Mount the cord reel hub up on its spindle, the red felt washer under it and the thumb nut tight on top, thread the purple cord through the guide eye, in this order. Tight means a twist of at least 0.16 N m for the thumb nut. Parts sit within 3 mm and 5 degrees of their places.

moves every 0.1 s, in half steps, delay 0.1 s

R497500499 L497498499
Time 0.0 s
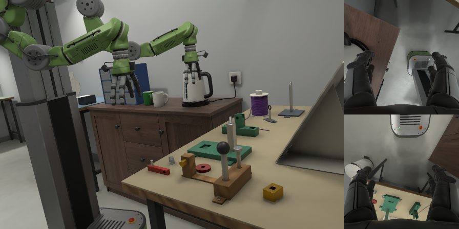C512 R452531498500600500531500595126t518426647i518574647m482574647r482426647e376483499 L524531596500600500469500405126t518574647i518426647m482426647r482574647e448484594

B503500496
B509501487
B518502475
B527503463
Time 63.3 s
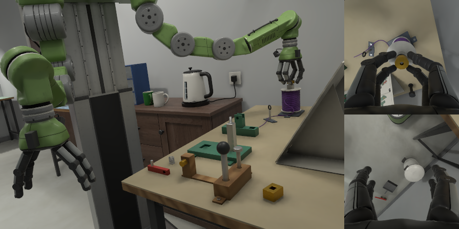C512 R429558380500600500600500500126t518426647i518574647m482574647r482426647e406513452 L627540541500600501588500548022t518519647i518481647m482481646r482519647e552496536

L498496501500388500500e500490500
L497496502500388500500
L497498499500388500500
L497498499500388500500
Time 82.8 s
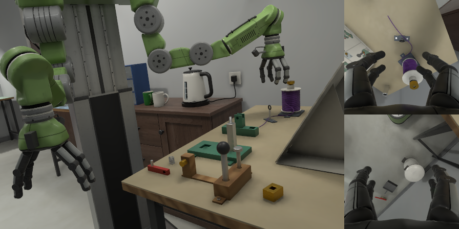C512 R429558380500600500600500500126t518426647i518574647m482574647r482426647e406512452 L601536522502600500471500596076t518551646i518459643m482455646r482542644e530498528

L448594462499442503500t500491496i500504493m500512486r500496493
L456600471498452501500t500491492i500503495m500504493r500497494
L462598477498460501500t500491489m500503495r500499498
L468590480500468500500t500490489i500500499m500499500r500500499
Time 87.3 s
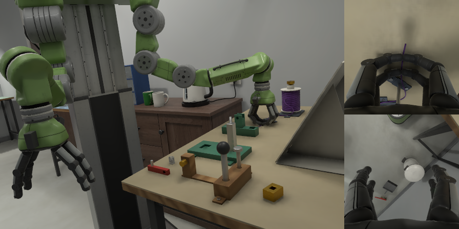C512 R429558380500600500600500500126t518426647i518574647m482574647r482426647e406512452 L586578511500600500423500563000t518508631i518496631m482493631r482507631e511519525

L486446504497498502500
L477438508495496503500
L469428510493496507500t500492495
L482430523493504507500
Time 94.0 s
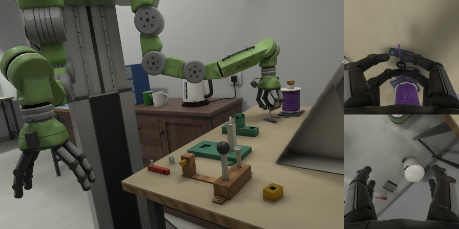C512 R429558380500600500600500500126t518426647i518574647m482574647r482426647e406512452 L597566522500600500462500592021t518506631i518470631m482494631r482507631e521515528

Lt500497500i500505500
Lt500497500i500505500
Lt500497500i500505500
Lt500497500i500505500
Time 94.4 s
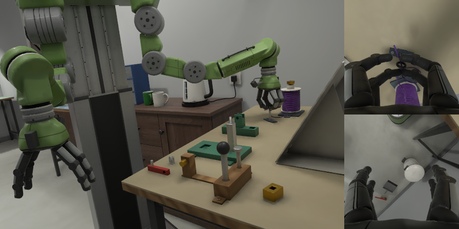C512 R429558380500600500600500500126t518426647i518574647m482574647r482426647e406512452 L597566522500600500462500592011t518503631i518475631m482494631r482507631e521515528

Li500505500
Li500505500
Li500505500
Li500505500
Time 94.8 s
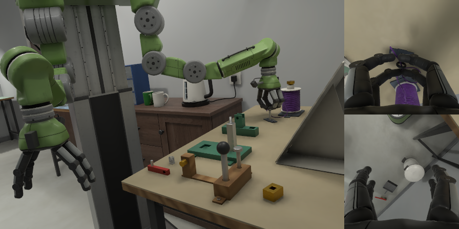C512 R429558380500600500600500500126t518426647i518574647m482574647r482426647e406512452 L597566522500600500462500592003t518500630i518481631m482494631r482507631e521515528

Li500505500
Li500505500
Li500505500
Li500506500
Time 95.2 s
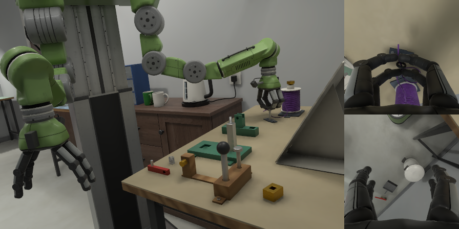C512 R429558380500600500600500500126t518426647i518574647m482574647r482426647e406512452 L597566522500600500462500592000t518500631i518486631m482494631r482507631e521515528

hold
Li500505499m500500502r500499502
Lm500494503r500506503
hold
Lm500494503r500506503
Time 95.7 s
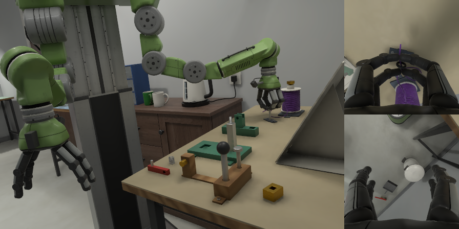C512 R429558380500600500600500500126t518426647i518574647m482574647r482426647e406512452 L597566522500600500462500592000t518502632i518489632m482491633r482510633e521515528

Lm500494503r500506503
Lm500494503
Lm500495502r500505502
Lm500496502r500503502
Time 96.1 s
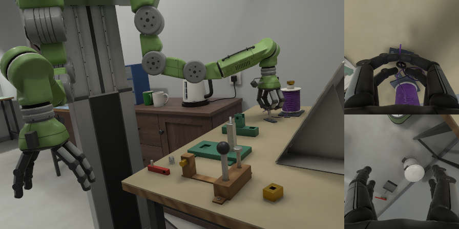C512 R429558380500600500600500500126t518426647i518574647m482574647r482426647e406512452 L597566522500600500462500592000t518502632i518489632m482484636r482516636e521515528

Lm500497502r500503502
hold
Lm500498502r500502502
Lm500498502
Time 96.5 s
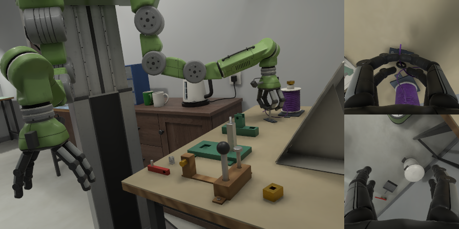C512 R429558380500600500600500500126t518426647i518574647m482574647r482426647e406512452 L597566522500600500462500592000t518502632i518489632m482481639r482519638e521515528

Lm500498502r500502502
L492498498m500498502r500502502
L479498492m500498502
L468498487m500498502r500502502
L463500486m500497501r500502501
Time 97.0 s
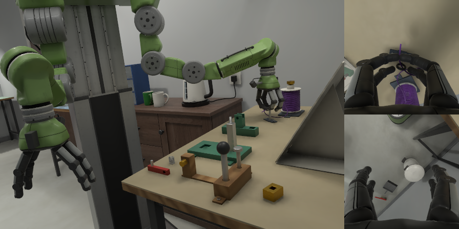C512 R429558380500600500600500500126t518426647i518574647m482574647r482426647e406512452 L595565522500600500461500592000t518502632i518489632m482478641r482522641e519516528

L460502485m500497501r500502501
L458508486m500497501r500502501
L457516485499498503500
L457524480m500499501r500502501
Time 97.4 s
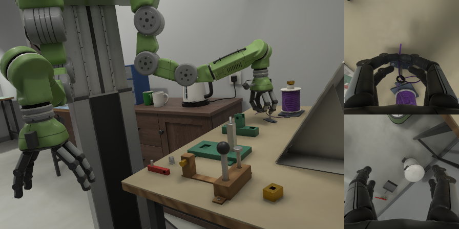C512 R429558380500600500600500500126t518426647i518574647m482574647r482426647e406512452 L587566518501600500462500592000t518502632i518489632m482475643r482524642e511518527

L459526481m500499501r500502501
L463524486m500499501
L472516489m500499501r500502501
Lm500498501
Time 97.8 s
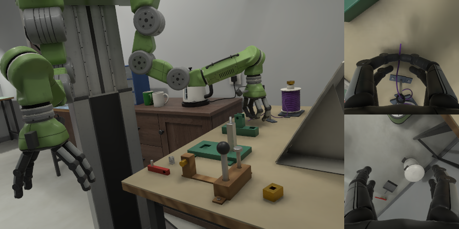C512 R429558380500600500600500500126t518426647i518574647m482574647r482426647e406512452 L578572514500600500461500592000t518502632i518489632m482473644r482526644e503521527

L497500499r500502501
Lm500498501
Lr500501501
Lt500522499i500489498m500506488r500493486
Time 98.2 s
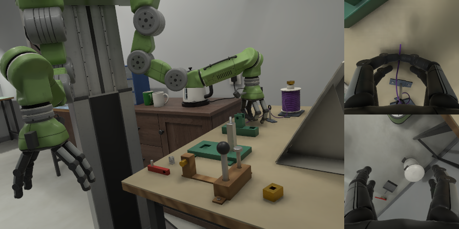C512 R429558380500600500600500500126t518426647i518574647m482574647r482426647e406512452 L577573513499600500461500592000t518501632i518489632m482471645r482528645e502521527

Lt500532498i500481497m500500488r500499487
Lt500532497i500477497m500495489r500505488
Lt500514499i500486500m500493494
L498500501t500502500i500495500
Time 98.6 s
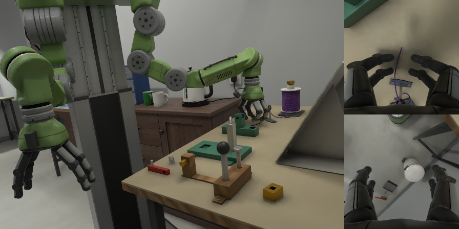C512 R429558380500600500600500500126t518426647i518574647m482574647r482426647e406512452 L577573513499600500461500592039t518529630i518474630m482473634r482525632e502521527

Lt500497501i500500501
L498490501499500498500t500498501
L498472501
L498450501
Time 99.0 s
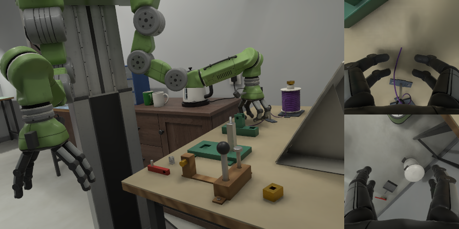C512 R429558380500600500600500500126t518426647i518574647m482574647r482426647e406512452 L577572513500600500461500592047t518531630i518469630m482469631r482531631e502521527

L498432501
L498422501
L498418501e513458499
Re500498500 L499426503e515460498
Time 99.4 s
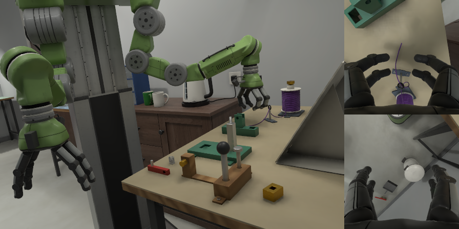C512 R429558380500600500600500500126t518426647i518574647m482574647r482426647e406512452 L577559513500600499461501592046t518531631i518469630m482469631r482531631e503515527

L499442503
L498462501
L498482501
hold
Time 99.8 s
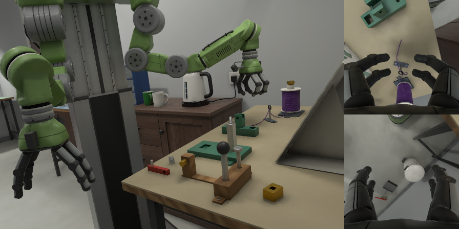C512 R429558380500600500600500500126t518426647i518574647m482574647r482426647e406512452 L577546514500600499461501592046t518531631i518469630m482469631r482531631e504507527

hold
hold
hold
hold
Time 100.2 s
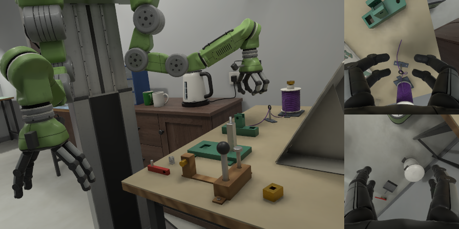C512 R429558380500600500600500500126t518426647i518574647m482574647r482426647e406512452 L577545514500600499461500592046t518531631i518469630m482469631r482531631e505507527

hold
hold
hold
hold
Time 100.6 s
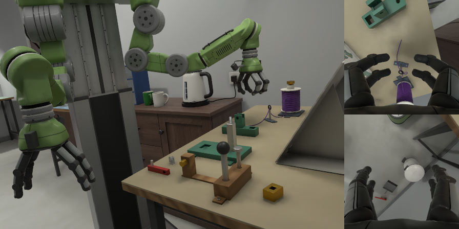C512 R429558380500600500600500500126t518426647i518574647m482574647r482426647e406512452 L577545514500600499461500592046t518531631i518469630m482469631r482531631e505507527

done
